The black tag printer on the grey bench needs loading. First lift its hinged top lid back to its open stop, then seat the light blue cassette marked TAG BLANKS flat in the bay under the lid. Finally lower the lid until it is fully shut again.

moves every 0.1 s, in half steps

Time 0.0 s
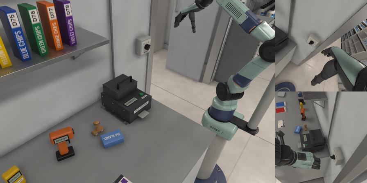C537 R569586520500600500426500567096t515488623i521606624m504606625r487607622l472604602e653581446

Rt500501500i500499500m500499500r500499500l500499500
R494508492497500497500t500512501i500488501m500488500r500488500l500491505
R481518480492500491500t500511501i500487501l500492504
R459538458483498480500t500515501i500487501m500488500r500489500
R433560433474496469500t500513500i500488500m500488500r500489500l501490504
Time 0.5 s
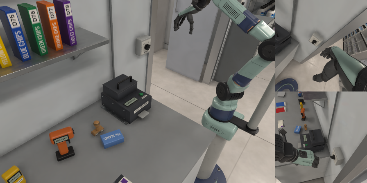C537 R566590516506600495426508566075t515502624i521591626m504593625r488594622l472594608e652580448

R421574419470496463500t500513500i500489500m500488500r500488500l500487502
R421574417470496463500t500512500i500490500m500488500r500488500l500487501
R428570421471498466500t500512500i500489500m500488500r500488500l500490500e468468628
R433564427473498471500t500510500i500488500m500488500r500488500l500490499
R439554433479498479500t500509500i500488500m500488500r500488500l500490500
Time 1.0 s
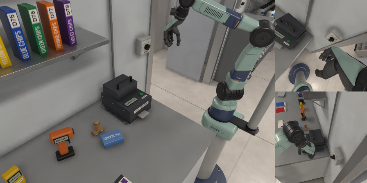C537 R552604500530592476430538560038t515520624i521572626m504574625r488574622l473575609e647574470

R444548437486496485500t500507500i500494500m500495500r500495500l500496500e468496704
R445544435490496491500t500503500i500497500m500496500r500495500l500497500e450510681
R433550425503498505500t500500499i500499500m500499500r500498500e447512611
R418560407519500525500t501505499i500495499m500497499
R408564392538500545500t500501500i500499500m500499500
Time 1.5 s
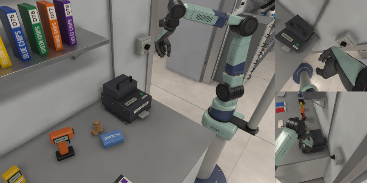C537 R539614486529593477429537560025t515526624i521566625m504568625r488568622l472570609e639574500

R402564386552500562500t500507499i500496499m500498499
R403562386558500570500t501513497i500494498m500496499
R409558390557500572500t500499500i500502500m500500501
R412556393555498572500m500501501
R414558394555498572500e375526499
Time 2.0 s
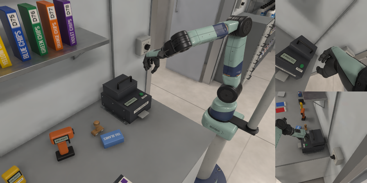C537 R519626467486598514426480564023t515528624i521566625m504567626r488568622l472570609e630575497

R413560396554498569500
R413564408551498564500
R418568428545500558500
R430568462536500547500
R442566492527502534500
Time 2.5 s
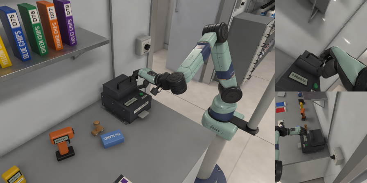C537 R502638453452577542442436551026t515526624i521567625m504567626r488568622l472570609e602583492

R458554514520502523500
R469542518512502514500
R483524514508502509500
R491514508
hold
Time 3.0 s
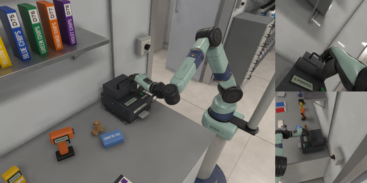C537 R497644456446569548448428546026t515526624i521567625m504567626r488568622l472570609e594588489

hold
hold
R491508508
R483518514
R472530523
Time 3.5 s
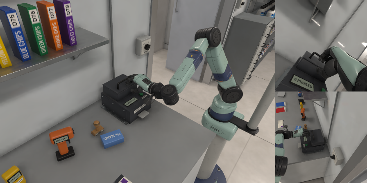C537 R495646457446569548448428546026t515526624i521567625m504567626r488568622l472570609e593589489

R469534526
R469518526e481514513
R475496521
R477474520
R476456522m500502500
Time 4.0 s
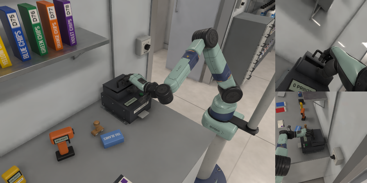C537 R490647462446569548448428546025t515526624i521567625m504565625r488568622l472570609e590591491

R474444523m500503500
R471436527
R468432528
R467430532m500502501
R462434534
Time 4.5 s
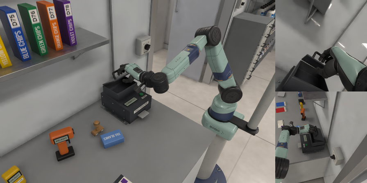C537 R484634467447569548448428546026t515526624i521567625m504568625r488568622l472570609e594588493

R458440539
R453450544e496504520
R448460547
R442474551498500499500
R439484554m500499500
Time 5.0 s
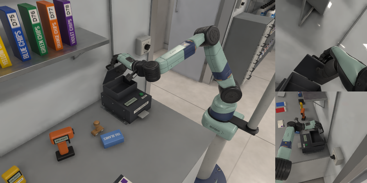C537 R474626476447570548448429547027t515526624i521567625m504569626r488568622l472570609e593589496

R442494553497500497500t500501501
R447500549
R457506539497498497500
R468506528
R480504517
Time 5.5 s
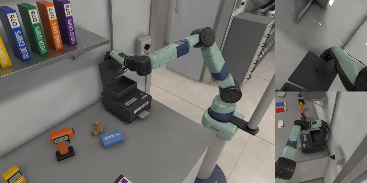C537 R465626484448572546446430548026t515526625i521567625m504568626r488568622l472571609e589592498

Rt500500499
hold
R496504505
Rt501503500
hold
Rt501504499i500498499m500498499r500494500l500494500
R499500504t501508498i500496499m500497499
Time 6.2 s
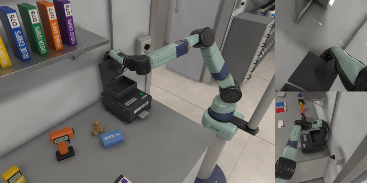C537 R465626484448572546446431548028t514524624i521567625m504567626r488567622l472569609e589592499

R501494503l500499500
R502480501l500499500
R505464497500500500500t501507499i500500501m500501500
R520454483501496496500t501495502i500510503m500510502r499510502l499507501
R538456464503490490500t500475503i500525503m500523503r500523503l498521499e535476501
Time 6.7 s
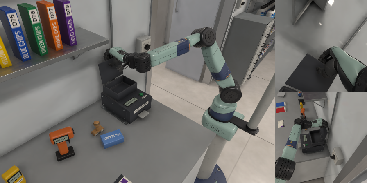C537 R466622484448572546445431547023t515528624i521566626m504567625r487564622l472569610e591591498

R556470434503478482500t500461500i500538499m500536501r500537501l499531495e546470502
R561488406504468474500t500467497m500529499r501529499l499525494e546470502
R547512376507454464500i500518496m500519497r501519498l502515495e528482498
R530534350508444454500m500508498r500511497l501507497e497500495
R513550337510436447500l501504498e466520494
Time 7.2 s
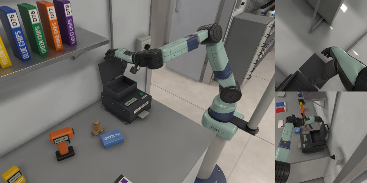C537 R475620465453580538425442530096t515488623i521605624m504605625r488603623l472602604e597587498

R503556327509430444500i500501500e440538490
R500558324510428442500r500501500e422552482
R498560325509428444500e410566468
R499570336508436448500e407574454
R498582351505444456500e412578445
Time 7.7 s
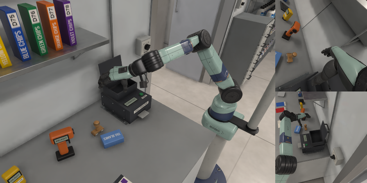C537 R476633431472592526404475487096t515488623i521606624m504606625r488607622l472604603e583597493

R500598372504456466500e422574447
R498610391504466474500
R499618403503472478500
R500618412504476480500
R500602425503480484500
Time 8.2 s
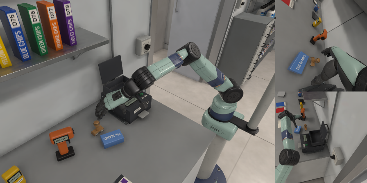C537 R476653408485596523407495463096t515488623i521606624m504606625r488607622l472604603e569611483

R500580439502484488500
R499550462
hold
hold
hold
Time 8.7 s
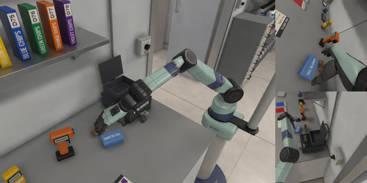C537 R476664401489597523410500456096t515488623i521606624m504606625r488607622l472604603e566616478

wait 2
Ri500501500
Rt500494498i500507497m500504499r500501499
Rt500486493i500515491m500512493r500508496l499505497
Rt500480488i500520487m500517489r500514491l499509494
Rt502482486i500519485m500516487r500516489l498516486
Rt500489490m500511491r500516488l498516485
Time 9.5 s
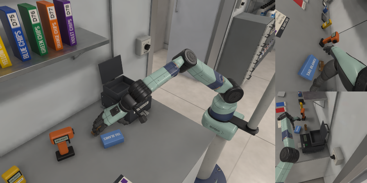C537 R476664401489597523410500456096t516468612i521624613m504622615r487619614l471612597e566616478

Rm500508493
Rt498499498r500507494
Rt499500499l500503496
R501508498506500502500t500507506i500488510m500489510r500487510l502489511
R501524496515500507500t500512509m500488510r500487510e498506485
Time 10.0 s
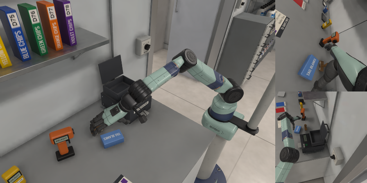C537 R476664401488596524410500456096t515465608i521628609m504628610r487629607l470622588e566616478

R504544495526500512500t500511509i500487510m500488510r500487510l502488511e498508472
R504562495533500516500t500509506i500493505m500494504r500494504
R502568494531500516500i500493504m500494503r500495503l500497502
R502566494522500511500t500504502m500494503r500495503
R501556498t500504502
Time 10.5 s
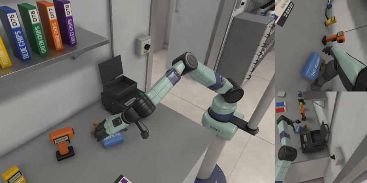C537 R476674400481590540410500457096t515479618i521612621m504614621r488614618l473607600e565618472

R501546498t500503502i500497501m500499500
R500532500t501509502i500491503m500495501
Rt500498499i500500501m500500501
Rt500507502i500499500m500499500
R500504500t500518504i500494501m500497500
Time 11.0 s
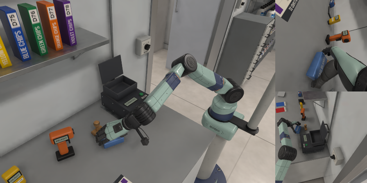C537 R476680400480588542410500456096t515484620i521609623m504610623r488612619l473606601e565620471

R500502500t500502502i500495502m500496502r500495503l499495503
Rt500495500i500501501m500498503
Rt500491497i500506498r500495502l500495503
Rm500497501r500494500l500495502
Ri500502498m500495500l500495502
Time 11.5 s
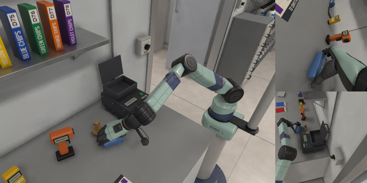C537 R476681400480588542410500456096t514482620i521610623m504607625r488605622l472599605e565620471

Ri500502498m500495500r500495500l500497501
Rt501501501m500495500r500495500l500496502
Rm500494500r500494500l500487503
Rr500495500l500488502
Rt501522507i500490504m500497501r500500501l500507497
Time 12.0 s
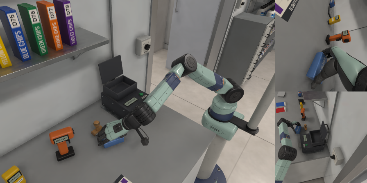C537 R476681400480589542410500456096t515481620i520609623m504600625r488597621l473584609e565620471

Rt501540508i500481505m500493501r500502500
Rt501556505i500473506m500487501r500499500
Rm500486500r500494501
Ri500474505m500485500r500494501
Rt503551502i500474505m500484500r500499500
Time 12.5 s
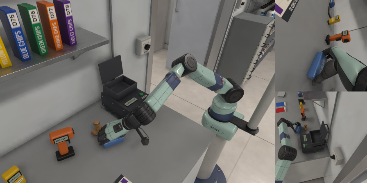C537 R476680400480589542410500457096t513488623i520605624m504600625r487595622l473598605e565620471

Rr500503499
hold
hold
R500490500
R500476500t504549502r500499501
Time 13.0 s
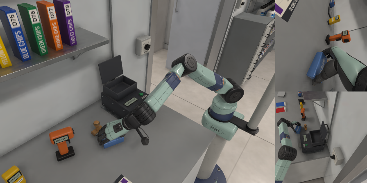C537 R476680400480589542410500456096t514489623i521605624m504601626r487598621l473598605e565619471

R501448504502498501500e506486506
R503424509502494501500m500483500r500498501e513476519
R513404533500482500500t501547501m500481499r501494500e523456555
R521394559500466500500e533438596
R533386588500450500500r501498500e547428640
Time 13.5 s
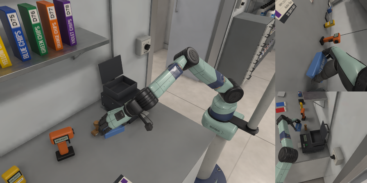C537 R478664406475588540415500447096t516490624i521604625m504601626r487595622l473598605e568614478

R541386605500440500500t500547501r500504500e558436665
R544386621500438500500e562450672
R540392628500442500500e562470666
R526406638500460500500t500546502m500481500r500494501
R511422648500480500500
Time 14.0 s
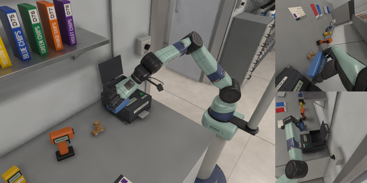C537 R485644429462588529440500420096t515490624i521604625m504602626r487596622l473598605e579604508

R496436656500500500500
R488450660498512499500t500546502r501500500e552494581
R486466653500516500500e546498573
R489482643500514500500
R495504624500510500500
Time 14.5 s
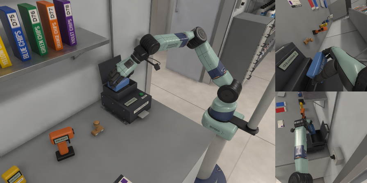C537 R483636459464588531435500424096t514490624i521604625m505601626r488595622l473598605e589603525

R501522605
R503528578
R503526558t501545502r500499500
R502518534501502498500
hold
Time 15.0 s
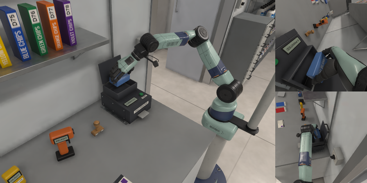C537 R483640472465588531433500425096t514490624i521604625m505601626r487595622l473598605e595604534

hold
hold
hold
R500514500t501543502m499480499
R499532497
R499552497e495514511
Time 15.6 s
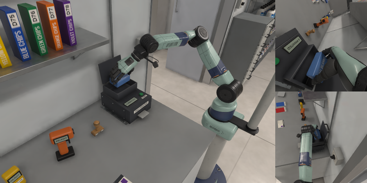C537 R483643472465588531433500426096t514490624i521604625m504601626r487595622l473598605e595604534

R498564499
R500566500m500480500r501501500
R500558500
R500546500
R500530500r500499500
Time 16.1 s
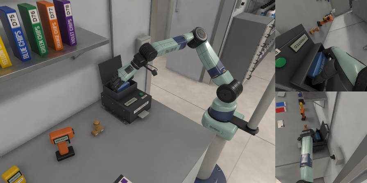C537 R483654472465588531433500426096t514490624i521604625m504601626r488596622l473598605e594607536

R500518500
hold
Ri501476504m500482500r500501500
Rr500503499
hold
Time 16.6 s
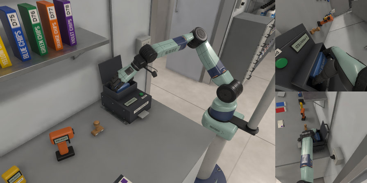C537 R483655472465588531433499426096t514490624i519603625m504601626r488596622l473598605e594607536

Rm500481500r500499500
Rt501532504i501483504m500485501r500499500
R500506500t500511503i500494502m500495501
Rt500499500i500501500m500501500r500502500l500501499
Rt500498499i501501499m500503499r500504500l500503498
